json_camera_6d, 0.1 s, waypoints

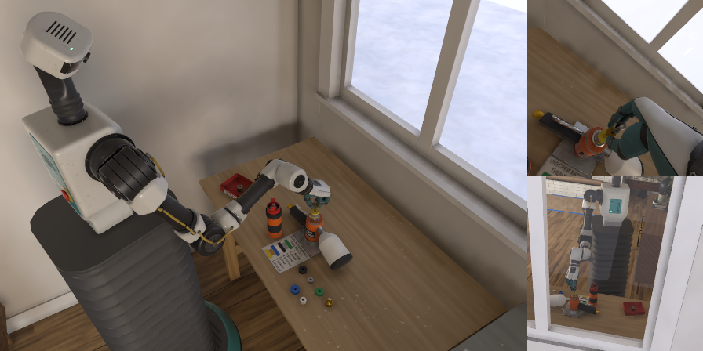R 178 99 1406, 5 73 68, 87 -37 33, 10, tips 15 34 124, 24 60 125, 7 59 124, -10 43 56, -22 42 51. Base. Camera 1213, -5 -75 -66
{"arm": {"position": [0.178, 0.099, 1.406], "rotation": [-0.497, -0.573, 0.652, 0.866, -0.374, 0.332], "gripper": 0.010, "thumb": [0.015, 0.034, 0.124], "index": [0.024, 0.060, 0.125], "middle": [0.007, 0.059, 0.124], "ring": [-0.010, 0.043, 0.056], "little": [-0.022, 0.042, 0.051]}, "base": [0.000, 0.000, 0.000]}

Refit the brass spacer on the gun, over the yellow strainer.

{"arm": {"position": [0.179, 0.118, 1.422], "rotation": [-0.497, -0.573, 0.652, 0.866, -0.376, 0.330], "gripper": 0.000, "thumb": [0.016, 0.042, 0.121], "index": [0.023, 0.055, 0.123], "middle": [0.006, 0.057, 0.123], "ring": [-0.011, 0.043, 0.056], "little": [-0.021, 0.041, 0.052]}, "base": [0.000, 0.000, 0.000]}
